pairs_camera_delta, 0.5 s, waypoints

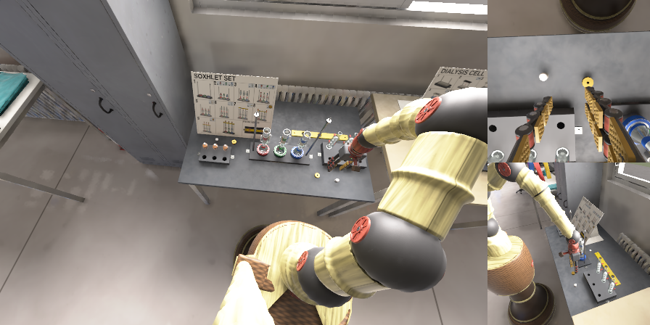R 468 23 948, -1 42 91, -100 -9 3, 50. Base. Camera 1737, 0 -42 -91

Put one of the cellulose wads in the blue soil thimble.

position x=+58 y=+46 z=+53 rotation rx=+0.1 ry=+0.5 rz=+0.1 | base forward=+1 left=-1 turn_left=+0.0
